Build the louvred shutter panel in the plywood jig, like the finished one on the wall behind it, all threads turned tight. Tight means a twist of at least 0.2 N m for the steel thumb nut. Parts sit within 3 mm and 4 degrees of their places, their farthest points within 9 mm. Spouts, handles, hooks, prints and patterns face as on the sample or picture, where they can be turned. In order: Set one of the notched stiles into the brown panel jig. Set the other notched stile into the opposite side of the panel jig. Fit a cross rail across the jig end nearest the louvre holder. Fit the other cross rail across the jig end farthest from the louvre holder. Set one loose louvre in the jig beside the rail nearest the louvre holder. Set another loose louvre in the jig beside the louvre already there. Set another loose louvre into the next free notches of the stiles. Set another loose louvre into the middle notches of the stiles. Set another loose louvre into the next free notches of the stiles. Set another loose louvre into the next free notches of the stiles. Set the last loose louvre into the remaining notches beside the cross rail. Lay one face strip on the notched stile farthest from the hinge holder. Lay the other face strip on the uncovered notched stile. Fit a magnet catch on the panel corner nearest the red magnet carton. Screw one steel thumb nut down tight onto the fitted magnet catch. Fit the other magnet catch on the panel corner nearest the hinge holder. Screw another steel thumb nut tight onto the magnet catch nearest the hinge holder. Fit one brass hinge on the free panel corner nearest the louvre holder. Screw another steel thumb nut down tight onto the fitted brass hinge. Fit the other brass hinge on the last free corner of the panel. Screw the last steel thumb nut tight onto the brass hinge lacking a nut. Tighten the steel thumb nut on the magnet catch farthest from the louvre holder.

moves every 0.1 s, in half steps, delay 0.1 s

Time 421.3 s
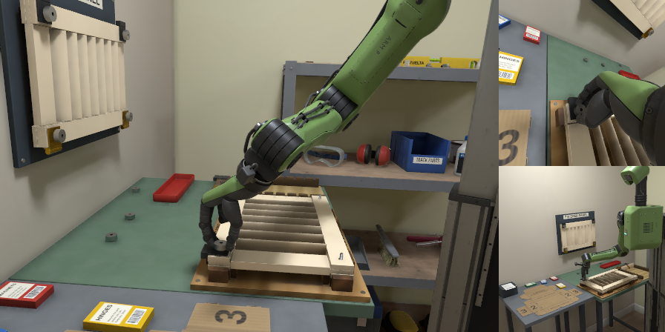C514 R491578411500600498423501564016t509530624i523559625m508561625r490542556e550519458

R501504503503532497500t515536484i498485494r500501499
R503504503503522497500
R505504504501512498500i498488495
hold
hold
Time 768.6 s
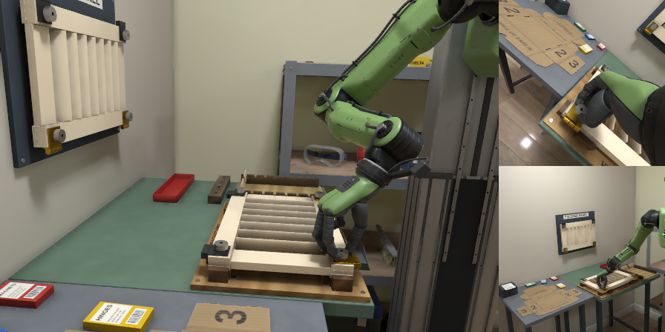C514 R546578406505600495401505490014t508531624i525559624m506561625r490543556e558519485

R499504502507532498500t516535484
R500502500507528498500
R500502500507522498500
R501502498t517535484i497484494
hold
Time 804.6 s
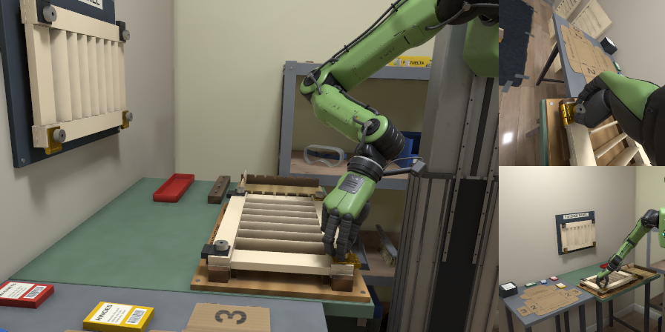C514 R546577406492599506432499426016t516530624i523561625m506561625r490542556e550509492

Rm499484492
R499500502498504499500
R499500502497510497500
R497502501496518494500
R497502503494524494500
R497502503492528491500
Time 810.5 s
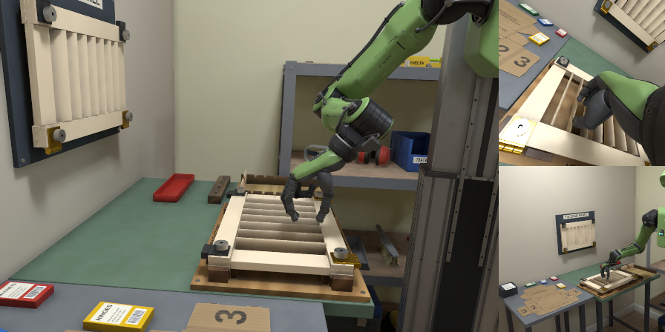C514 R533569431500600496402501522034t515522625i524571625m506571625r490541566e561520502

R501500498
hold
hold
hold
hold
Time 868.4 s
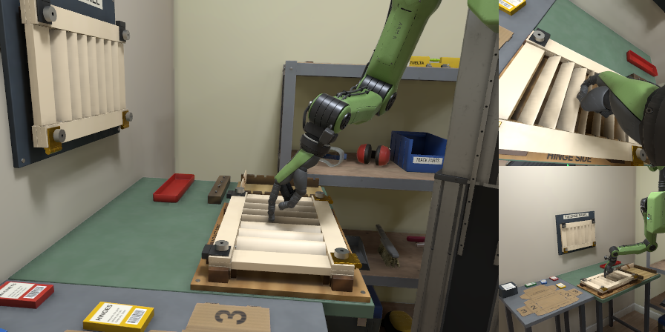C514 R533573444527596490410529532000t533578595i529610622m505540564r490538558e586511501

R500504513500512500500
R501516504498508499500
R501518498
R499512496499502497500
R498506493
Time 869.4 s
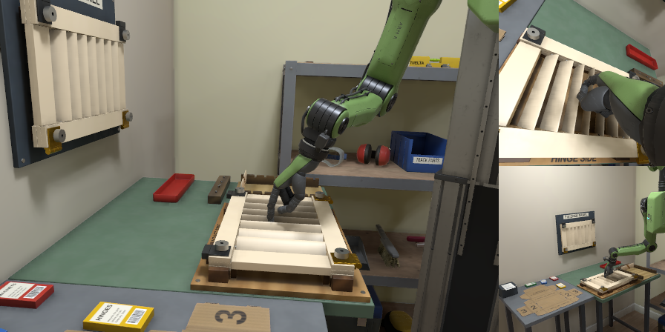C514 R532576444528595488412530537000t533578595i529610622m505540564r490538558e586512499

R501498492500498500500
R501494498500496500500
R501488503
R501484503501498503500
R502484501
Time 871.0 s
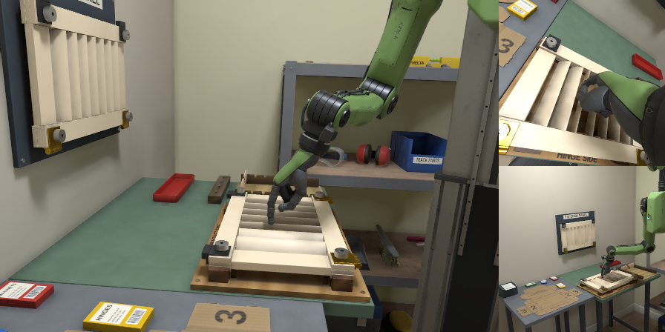C514 R532572437530595490409531529000t533578595i529610622m505540564r490538558e585513495

hold
hold
hold
R501508503499494502500
R501514509499488502500
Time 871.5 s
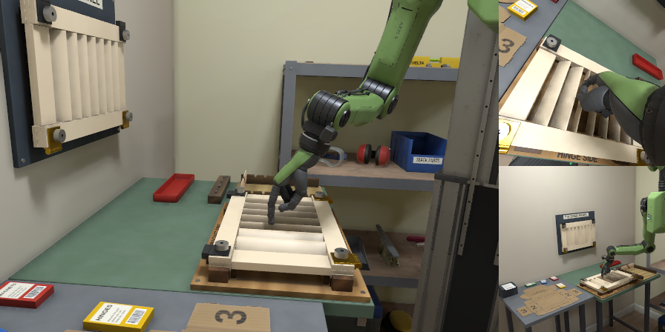C514 R532572437530595490409531528000t533578595i529610622m505540564r490538558e585513495

R502514513501490503500
R501512517
R501508517
R500504515502502501500
R501500511
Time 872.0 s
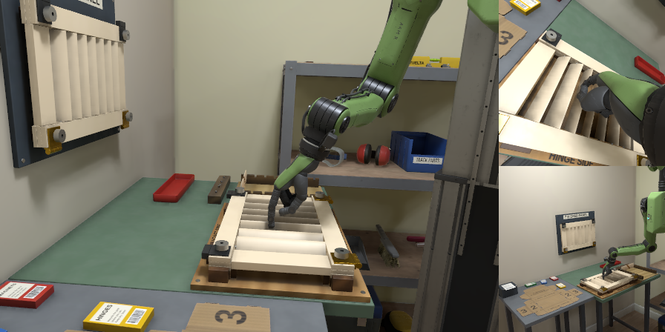C514 R532575441529596493407530523000t533578595i529610622m505540564r490538558e586512498

R501500511500504500500
R501498509500506500500
R501498504500506500500
R501496503500506500500
R501494503500506500500
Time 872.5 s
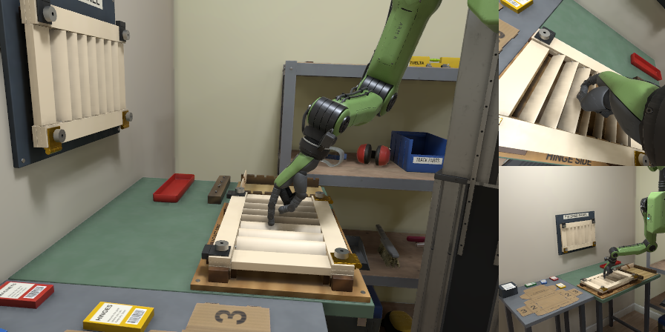C514 R532575443528596492408529528000t533578595i529610622m505540564r490538558e586511500

R501492503500506500500
R499492502500506500500
R499494502
hold
hold
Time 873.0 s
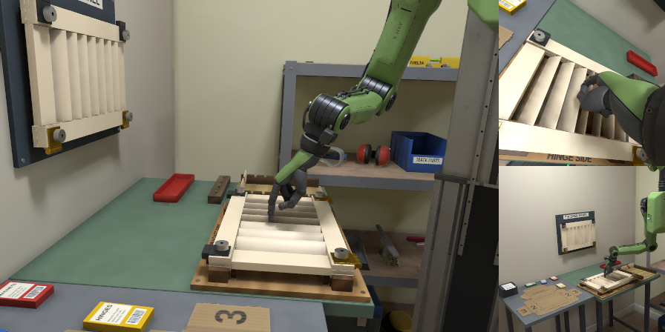C514 R532574444527596491410529532000t533578595i529610622m505540564r490538558e586511501

hold
R501496509500506500500
R501496517502510501500
R500504515500510500500
R500516506498508499500
R501518498498506499500
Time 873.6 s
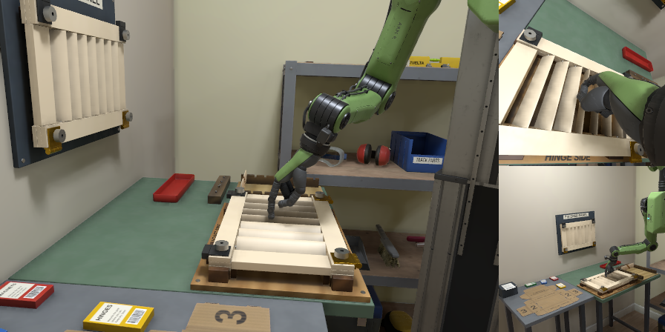C514 R532574447526596489412528538000t533578595i529610622m505540564r490538558e586511502

R500512494
R499506491501500498500
R499500489
R499498489498498499500
R499500489498496499500
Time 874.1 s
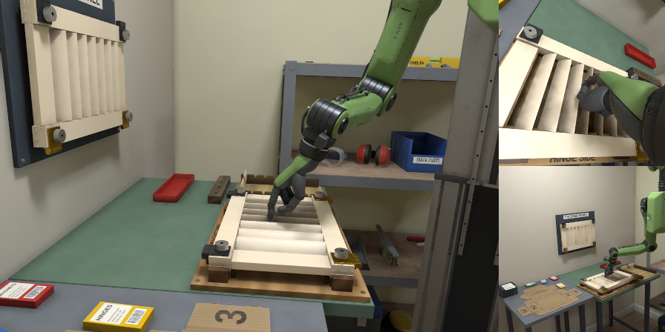C514 R532576445528595488413530539000t533578595i529610622m505540564r490538558e586511500

R499500489
R499500489500496500500
R500498494500496500500
R501494498
R502488501502498501500
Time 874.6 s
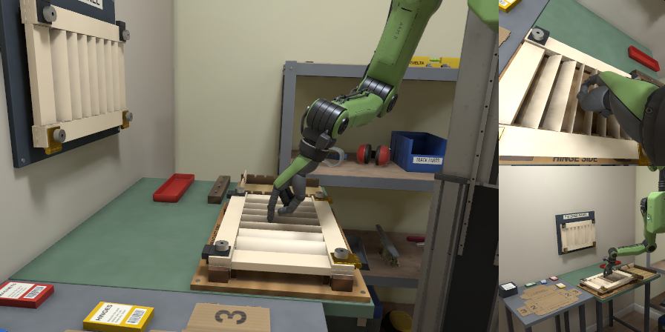C514 R532576442528595488412531535000t533578595i529610622m505540564r490538558e586512498

R501484503
R499484502
R500486500499500502500
hold
hold
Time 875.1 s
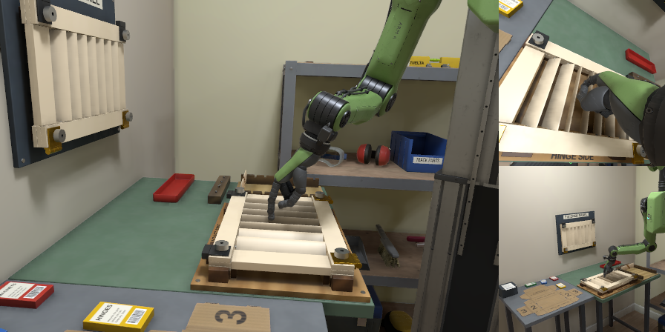C514 R532572443527596489411529535000t533578595i529610622m505540564r490538558e586512499

hold
R499500489501496498500
R498500479499492497500
R498500474498492499500
R497500476498492499500
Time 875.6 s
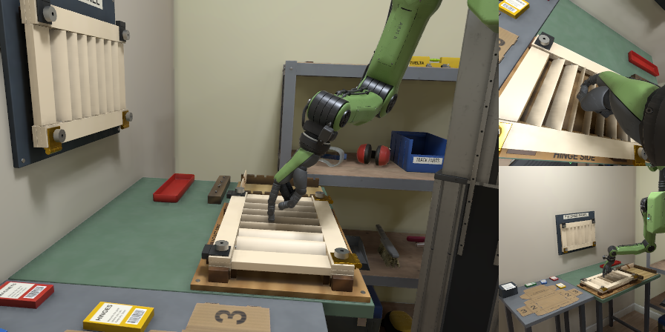C514 R532572440529595490410530531000t533578595i529610622m505540564r490538558e585512498

R499500485
R500498494500498500500
hold
R502500501
hold
R501506503500494500500
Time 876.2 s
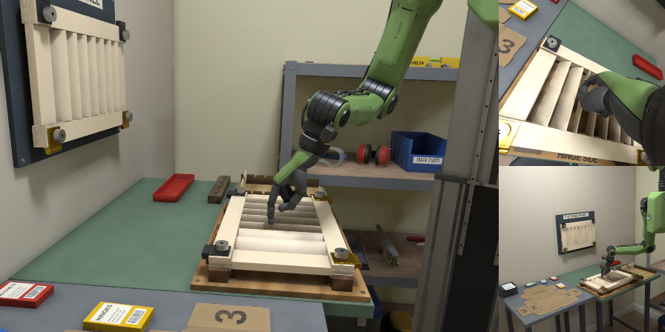C514 R532572437529595490409531528000t533578595i529610622m505540564r490538558e585513495

R500512506502488501500
R500514513501490503500
R501514517
R503508518
R501504515502502501500
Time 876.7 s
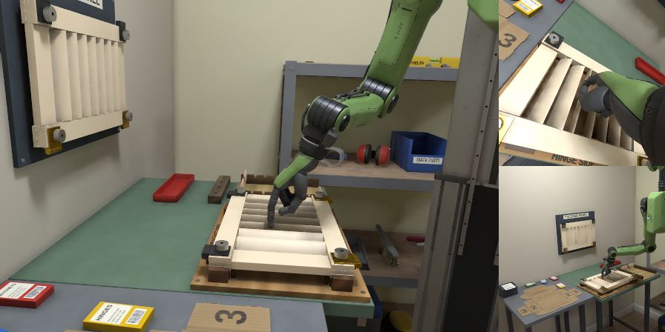C514 R532575440529595492407530523000t533578595i529610622m505540564r490538558e586512497

R501500511
R501500509500504500500
R500498506500506500500
R500496506500506500500
R501496504500504500500
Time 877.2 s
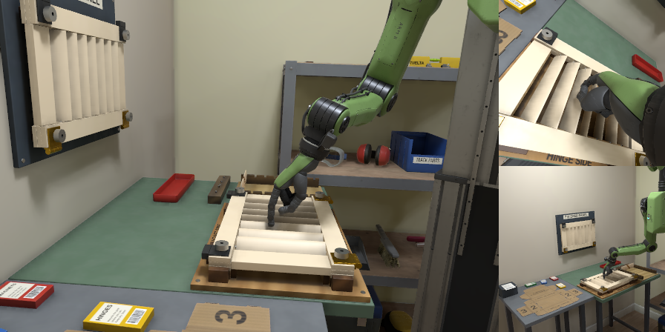C514 R532575443528596492408529526000t533578595i529610622m505540564r490538558e586512500

R501496503500504500500
R501492503500506500500
R499490502500506500500
R500494500500504500500
R500498500
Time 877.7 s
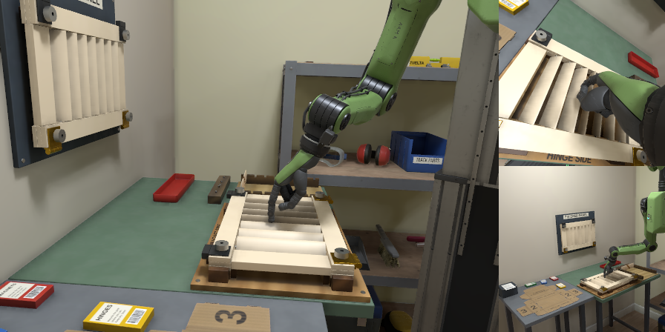C514 R532574444527596491409529531000t533578595i529610622m505540564r490538558e586511501

hold
hold
R501502509500504500500
R502504520502510501500
R502508521502512501500
R500512521500512500500
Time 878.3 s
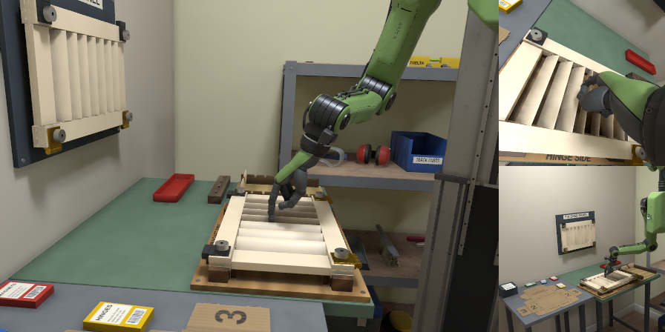C514 R533574446527596490411529535000t533578595i529610622m505540564r490538558e586511502

R500510519499512502500
R501504515499510502500
R501500511500510500500
R499498508500512500500
R499496504500512500500
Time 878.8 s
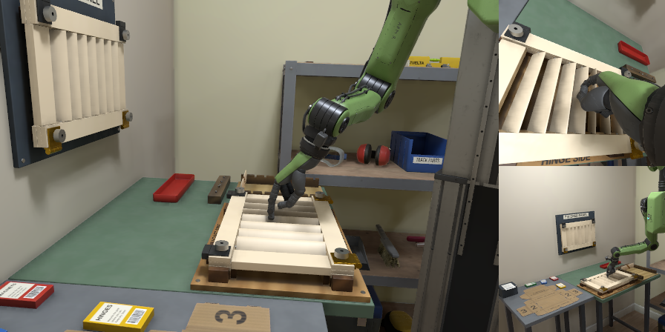C514 R533576450525596488414528544000t533578595i529610622m505540564r490538558e586510504

R499494502500510500500
R499492502500510500500
R499490502500510500500
hold
hold
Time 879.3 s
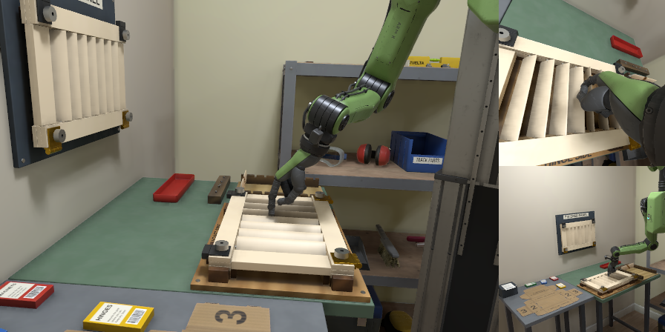C514 R533574451523596485419527552000t533578595i529610622m505540564r490538558e586510505

hold
R499496508502504501500
R501494517501508503500
R501502515501508503500
R499512508500508500500
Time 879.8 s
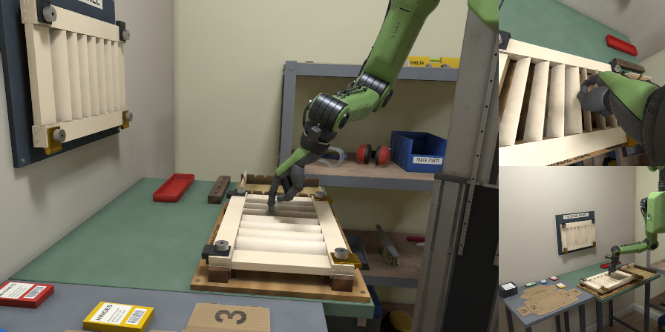C514 R532573453521597485421526556000t533578595i529610622m505540564r490538558e586509506

R498516499499508497500
R499514496499508497500
R499508491
R499502491
R499498491
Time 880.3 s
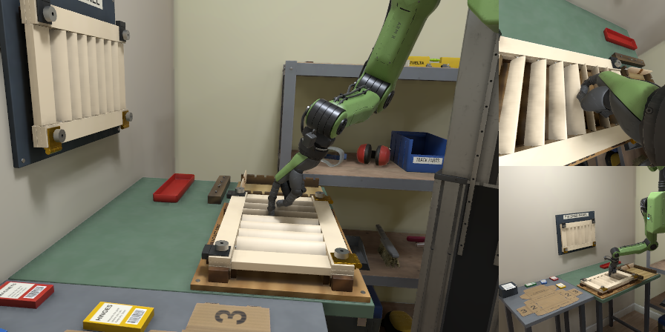C514 R532576452522596483425527560000t533578595i529610622m505540564r490538558e586510504

R499500489498500499500
R499500489
R499500489
R499498489501500498500
R499498489
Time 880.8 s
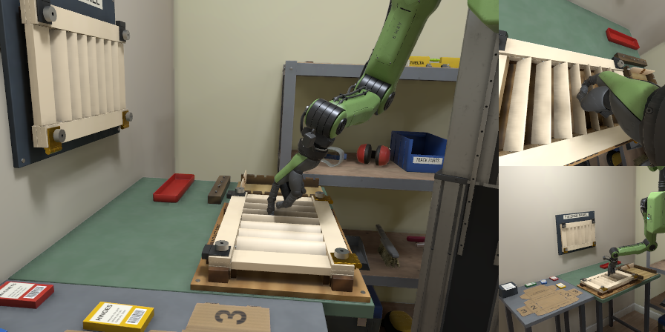C514 R532576450522596482425529560000t533578595i529610622m505540564r490538558e585511502

R500498494
R501494498500502500500
R500488500499502502500
R500484500499502502500
R502484501
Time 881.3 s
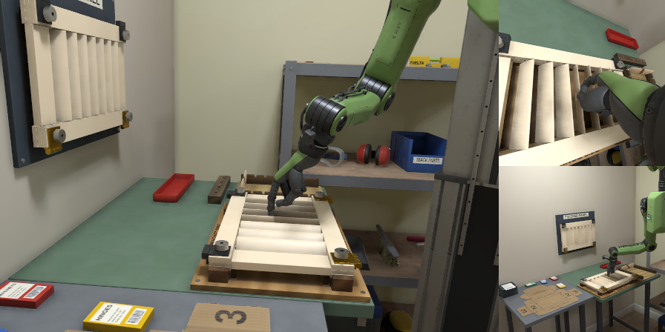C514 R532574448522596482426529561000t533578595i529610622m505540564r490538558e585511501

R500488500502502501500
R500492500
hold
R501500498
hold
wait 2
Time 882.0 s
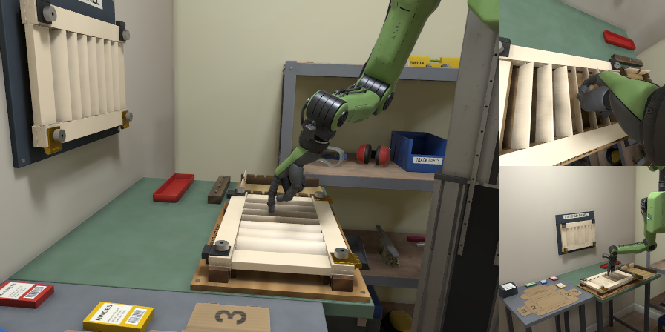C514 R532572448522596482427528562000t533578595i529610622m505540564r490538558e585511501

R500500487498500499500
R497500476497498497500
R497498472
R498498474497498497500
R499500483
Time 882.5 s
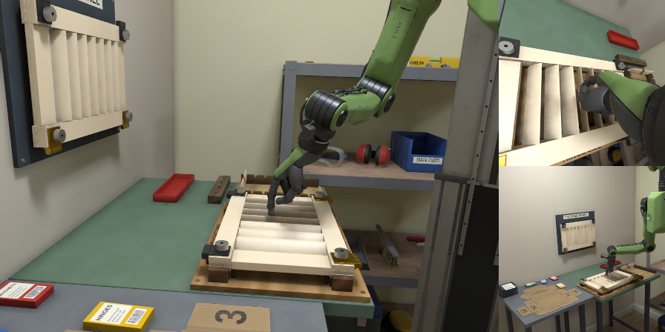C514 R531572444523595481426530561000t533578595i529610622m505540564r490538558e584512497

hold
hold
hold
R501508503500498500500
R502514507500494500500
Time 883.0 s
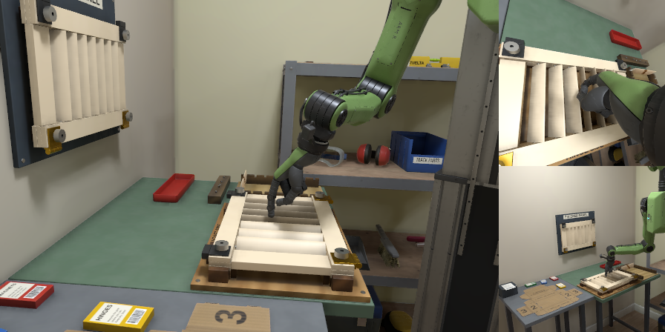C514 R531572442524595480426531560000t533578595i529610622m505540564r490538558e584512496

R503516511
R503512518502496501500
R503508518501498503500
R501504515
R501500511
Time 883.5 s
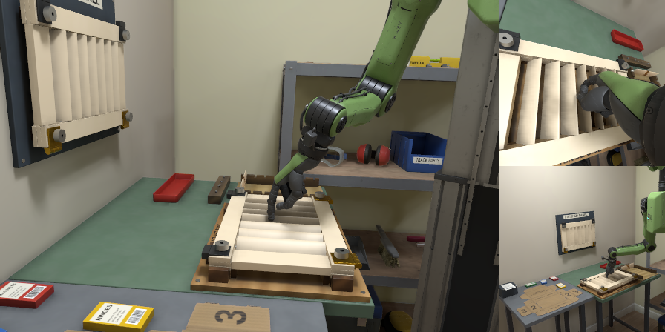C514 R532575446524595482424530558000t533578595i529610622m505540564r490538558e585512498

R499498508502500501500
R499498508502502501500
R500498506
R501496504
R501496504500502500500
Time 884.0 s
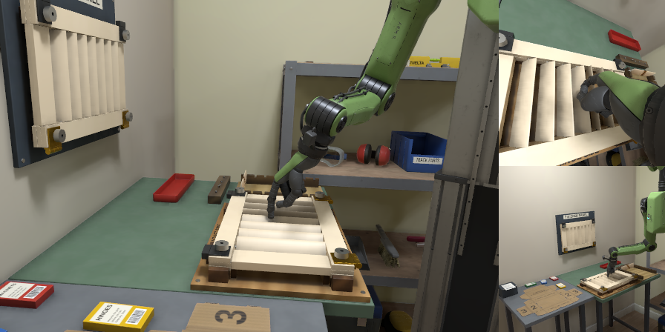C514 R532575448523596482424529559000t533578595i529610622m505540564r490538558e585511501

R501494504500504500500
R501492504
R499494502500502500500
hold
R500498500500500500500
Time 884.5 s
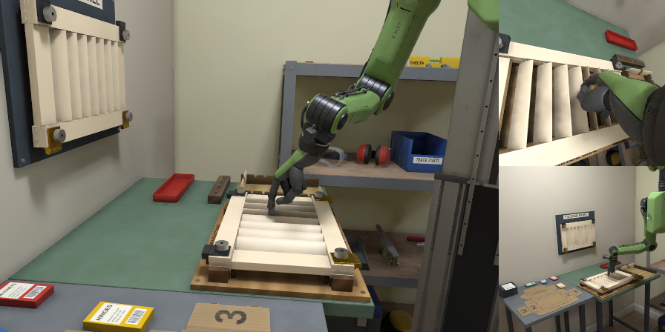C514 R532574449522596482425528560000t533578595i529610622m505540564r490538558e585511502

hold
hold
R501502509500502500500
R502504520501504503500
R501508523501504503500
R501514523501504503500
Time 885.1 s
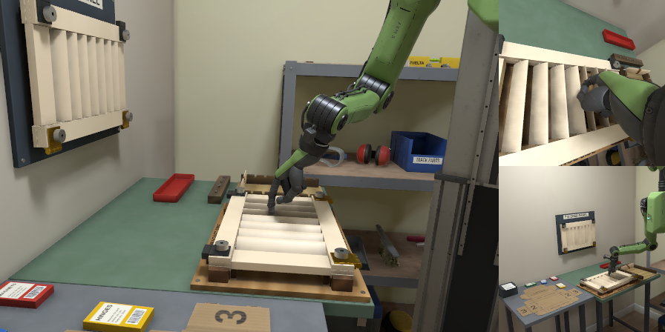C514 R532574452521596483426527562000t533578595i529610622m505540564r490538558e585510503

R502510521501504503500
R501504517502504501500
R500502513
R501500511502502501500
R501498509
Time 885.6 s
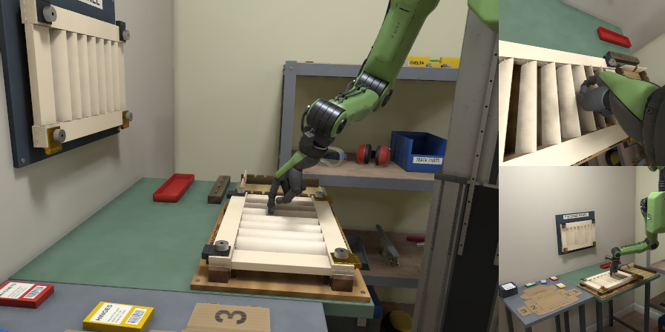C514 R532576456519597483428525564000t533578595i529610622m505540564r490538558e586509507

R500498506499502502500
R501498504
R501494504
R501492504502502501500
R501492504
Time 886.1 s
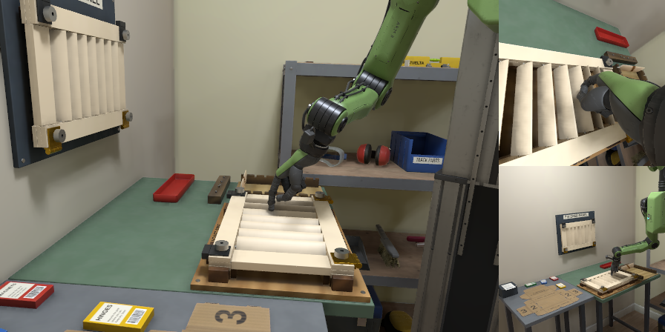C514 R532575458517597483428524565000t533578595i529610622m505540564r490538558e586508508

hold
R499498502
hold
R500500500500500500500
R501500503
R501500509
R503502518501498503500
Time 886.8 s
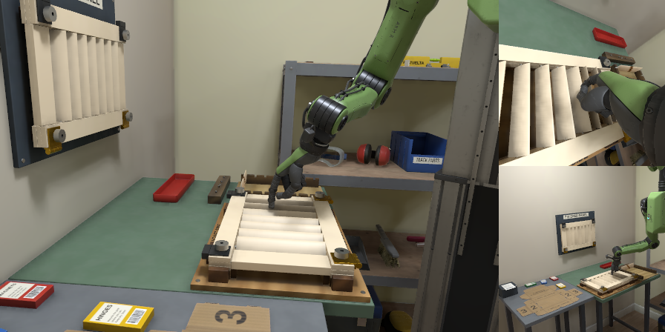C514 R532574459517597484429523566000t533578595i529610622m505540564r490538558e586507509

R503508524
R503512524501498503500
R502510521501496503500
R503506518
R504502514502498501500
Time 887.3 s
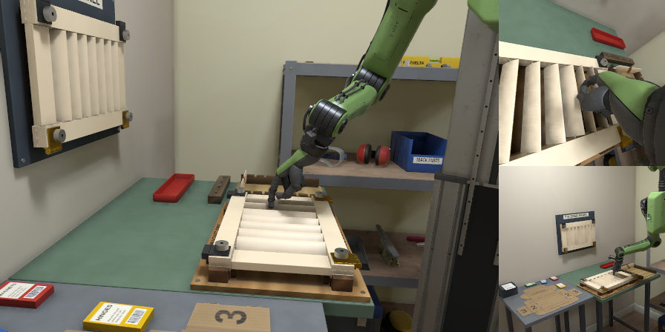C514 R533576465516598485427521564000t533578595i529610622m505540564r490538558e586505514

R503500511502498501500
R501500511499496502500
R501500509
R502500507500498500500
R501498504502498501500
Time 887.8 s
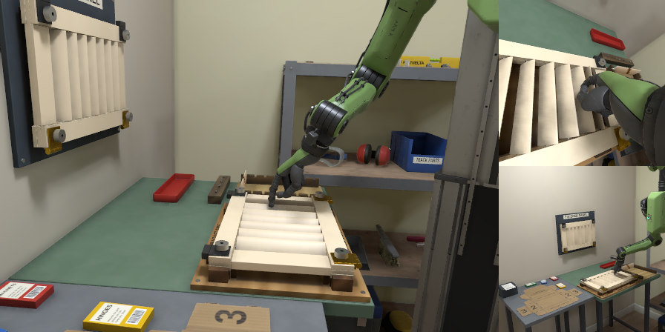C514 R533577468515598486425520563000t533578595i529610622m505540564r490538558e587503517

R501498504502496501500
R501498504
R503496505500498500500
R502494507500496500500
R502494507499496502500
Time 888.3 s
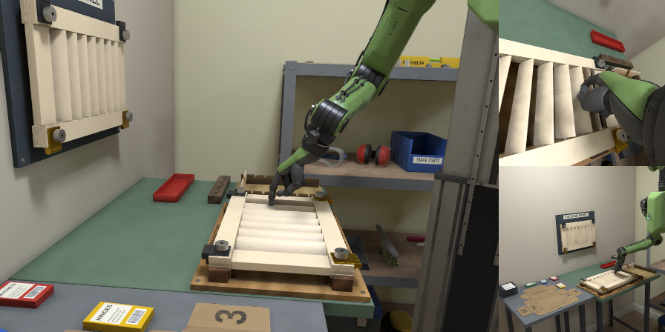C514 R534576469515598487423520561000t533578595i529610622m505540564r490538558e587502519

R501494504500496500500
R501496503502498501500
hold
R500498500500500500500
hold
R499500502
